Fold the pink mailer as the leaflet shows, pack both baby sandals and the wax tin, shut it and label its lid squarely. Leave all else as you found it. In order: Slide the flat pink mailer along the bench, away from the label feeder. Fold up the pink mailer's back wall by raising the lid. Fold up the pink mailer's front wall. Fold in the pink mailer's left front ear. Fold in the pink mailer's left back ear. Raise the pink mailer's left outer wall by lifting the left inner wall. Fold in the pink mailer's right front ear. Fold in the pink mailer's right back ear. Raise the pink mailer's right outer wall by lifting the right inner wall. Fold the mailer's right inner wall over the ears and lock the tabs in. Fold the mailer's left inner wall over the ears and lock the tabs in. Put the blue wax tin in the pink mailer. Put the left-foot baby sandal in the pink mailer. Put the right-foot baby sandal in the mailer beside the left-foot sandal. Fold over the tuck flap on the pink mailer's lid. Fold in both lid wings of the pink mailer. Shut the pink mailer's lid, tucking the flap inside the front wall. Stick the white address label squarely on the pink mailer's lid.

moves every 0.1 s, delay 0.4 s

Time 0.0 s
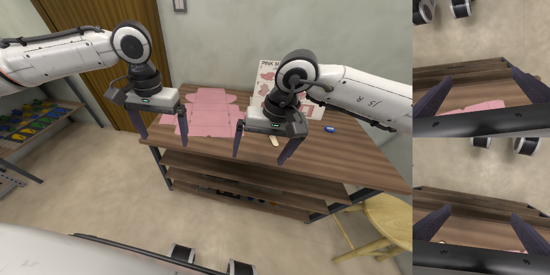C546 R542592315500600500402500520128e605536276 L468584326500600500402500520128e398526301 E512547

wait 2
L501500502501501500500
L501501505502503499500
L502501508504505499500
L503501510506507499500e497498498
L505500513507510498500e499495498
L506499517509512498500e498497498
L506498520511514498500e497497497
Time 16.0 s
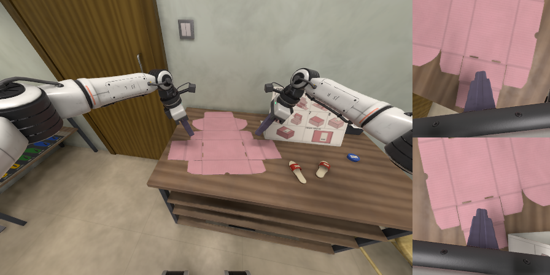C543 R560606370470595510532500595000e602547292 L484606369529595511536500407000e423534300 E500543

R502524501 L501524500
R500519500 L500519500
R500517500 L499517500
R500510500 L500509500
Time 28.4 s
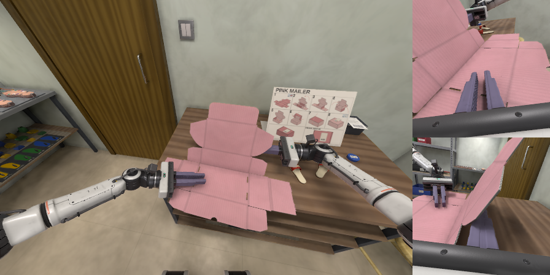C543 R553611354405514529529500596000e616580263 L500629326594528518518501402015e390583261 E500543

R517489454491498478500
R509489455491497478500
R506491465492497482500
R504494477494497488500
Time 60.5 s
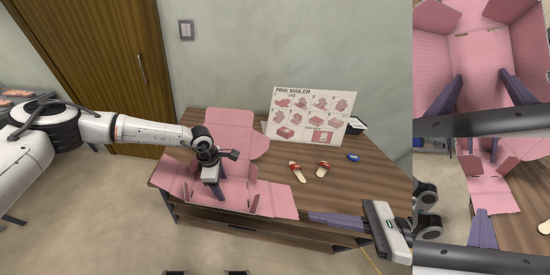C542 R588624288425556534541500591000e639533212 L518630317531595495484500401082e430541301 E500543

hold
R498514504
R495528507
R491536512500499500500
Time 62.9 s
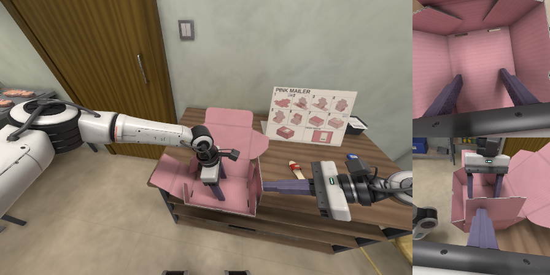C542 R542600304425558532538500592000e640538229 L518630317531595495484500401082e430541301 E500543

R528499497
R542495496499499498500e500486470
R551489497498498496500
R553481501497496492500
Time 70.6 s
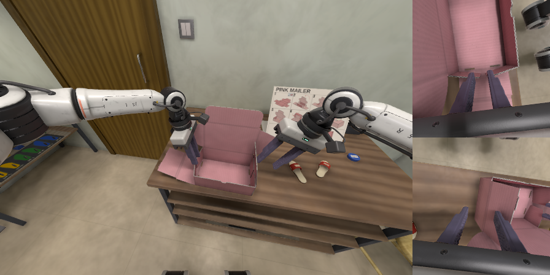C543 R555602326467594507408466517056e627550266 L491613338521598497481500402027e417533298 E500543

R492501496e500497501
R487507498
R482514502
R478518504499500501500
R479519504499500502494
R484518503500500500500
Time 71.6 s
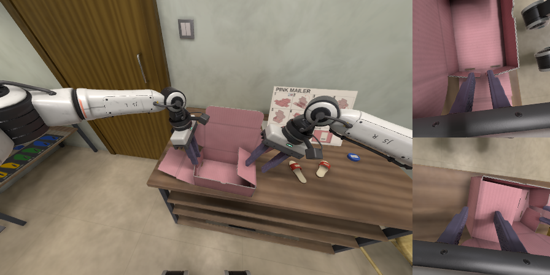C543 R545609326465594507408465518056e623554272 L491613338521598497481501402027e417533298 E500543

R502513501498500486496
R503512500497500485500
R503512500497500485495
R504509500497500484494
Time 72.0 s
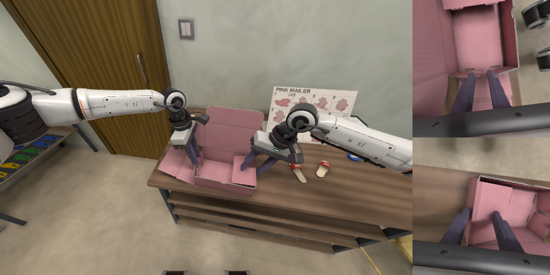C543 R543616326477597504405476519050e616555279 L492613338521598497481501402027e417533298 E500543

R505507500497500485500
R505504500497500487500
R504503500498500490495
R505502500499500495496
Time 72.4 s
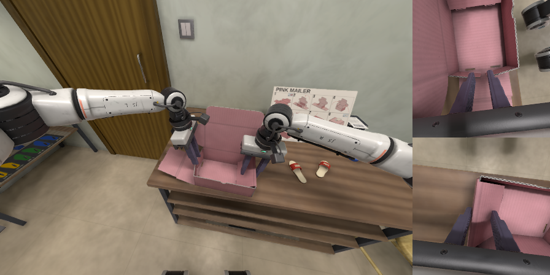C543 R544620326499600500402499519040e606555287 L492613338521598497481501402027e417533298 E500543

R505501499499499499495
R507501499
R507501499500500500495
R505500499
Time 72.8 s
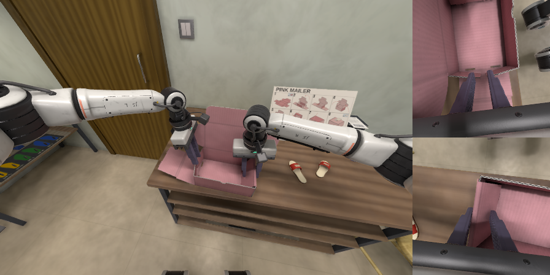C543 R546622326517599497403517519036e600554292 L492613338521598497481501402027e417533298 E500543

hold
hold
hold
R500501500500500500495 L500501501500500500500
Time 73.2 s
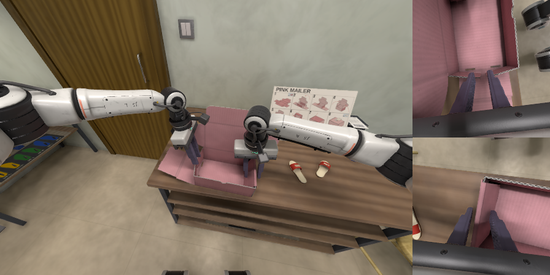C543 R548622326516599497403517519031e602554290 L492613338522598497481501402027e417533298 E500543

hold
R500500500500500500495
hold
R501501500500500499495
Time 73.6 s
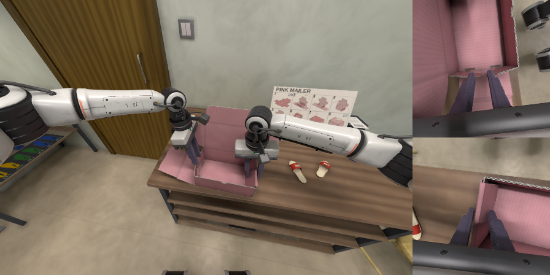C543 R548622326516599497403516519028e602554290 L492613338522598497481501402027e417533298 E500543

hold
R501502500500499498495
R502502500499499497500
R503502500499499496495
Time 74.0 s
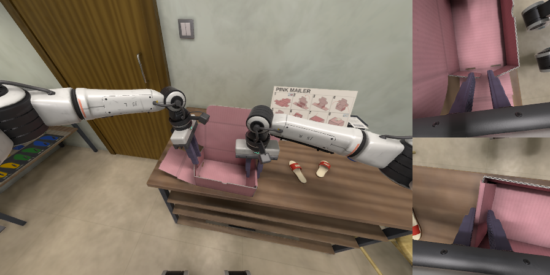C543 R548621326515599497403515519024e603554290 L492613338522598497481501402027e417533298 E500543

R503503500499499496504
R503503500499499496504
hold
R501502499499499497504
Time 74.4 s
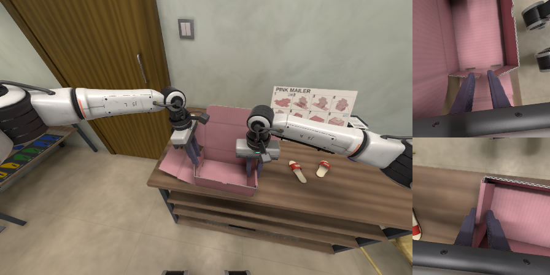C543 R548621326515599497403515519021e603554290 L492613338522598497481501402028e417533298 E500543

R501502499500499500500
R499502500501499504504
R498502500501499507504
R497502500501499507504
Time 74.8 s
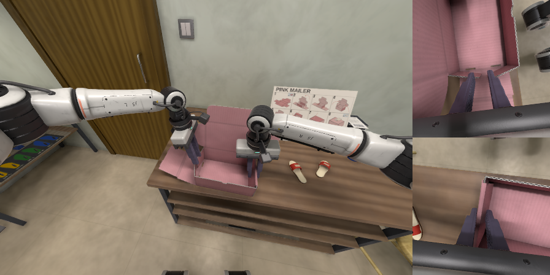C543 R549622326515599497403515519017e603554290 L492613338522598497481501402028e417533298 E500543

R498502500501499506504
R498502500501499504504
R499502500500499501504
hold
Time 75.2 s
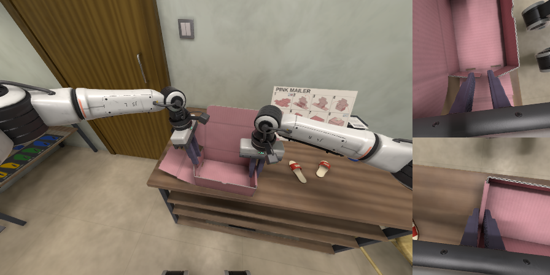C543 R548622326505600499402505519010e608554286 L492613338522598497481501402028e417533298 E500543

hold
R500507500
R501511500
R502515500
R502519500 L500503499
R503522500
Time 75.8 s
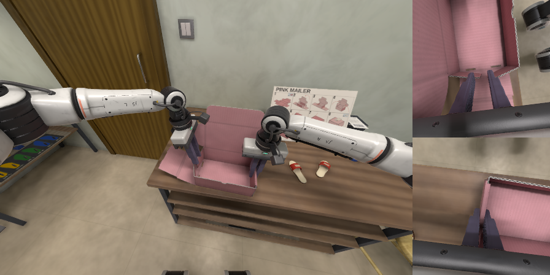C543 R548621326501600500402501519008e610555284 L492613338522598497481501402028e417533298 E500543

R503525500
R503528499
R503530499
hold
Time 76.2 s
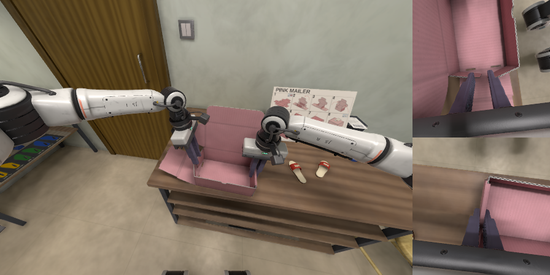C542 R548622327501600500402501519008e610555285 L492613339522598497481502402027e417533299 E500543

R502528499499499500505
R501516498 L500503501
R500506498
R500504498
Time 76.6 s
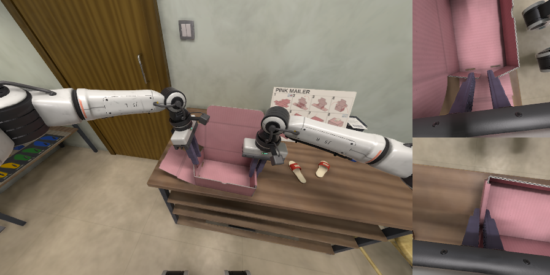C542 R548623327501600501402500520009e611556285 L492613339522598497481502402027e418533299 E500543

hold
hold
hold
hold
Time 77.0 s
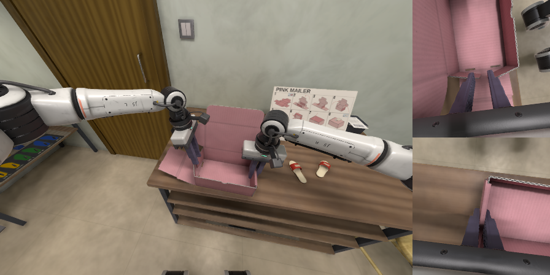C543 R548624326501600501402501519008e610556284 L492613338522598496481501402027e417532298 E500543

L498488501
L494473501500502501493
L483463499502512504500
L469461497504523507500
L459465497505531509500
L454472499506536508500
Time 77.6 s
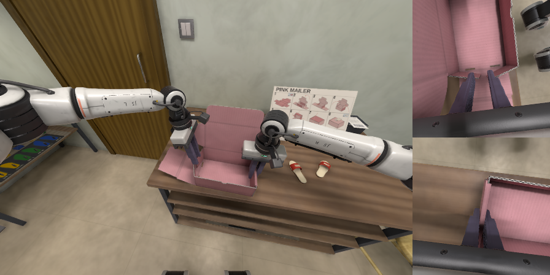C543 R548624326501600501402501519008e610556284 L491609338521598496480501402028e416530297 E500543

L451484504506537501500
L450495510505537494500e461506479
L453506515504534487500
L460511516502529483500
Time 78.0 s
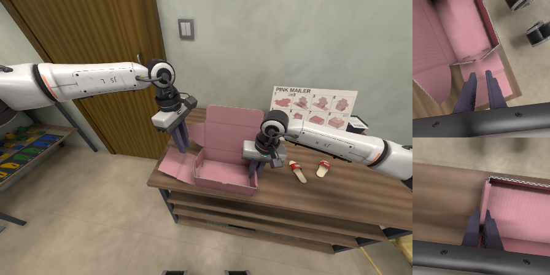C543 R548624326501600501402501519008e610556284 L477593337510599498445503417020e408522293 E500543

L469512513501522486500
L479508509501516491500
L490504504501508496500
L497501502500502499500
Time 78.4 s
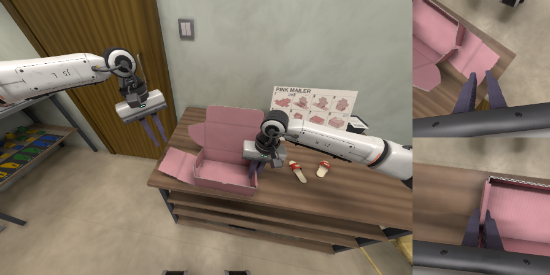C543 R548624326501600501402501519008e610556284 L455592342522597498412519456020e392529284 E500543

hold
L501501500
L500503500500500500488
L497511500500501498500
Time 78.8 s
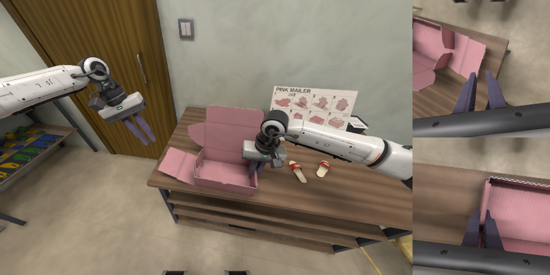C543 R548624326501600501402501519008e610556284 L448594344534594494409531474020e390532282 E500543

L494522500500501496480
L493534500500501493500
L494542500499502492500
L503542498499500494500
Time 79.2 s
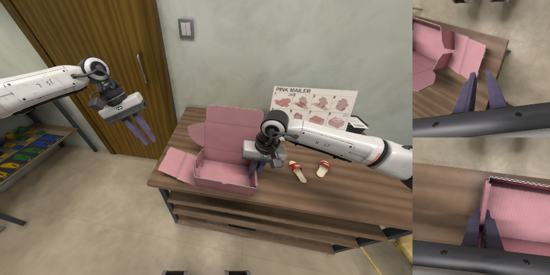C543 R548624326501600501402501519008e610556284 L447595345534594493409531474020e390533282 E500543

L514537497499499496500
L515528497499499498500
L512518498499499500530e505505504
L513505498502502502500e503496503
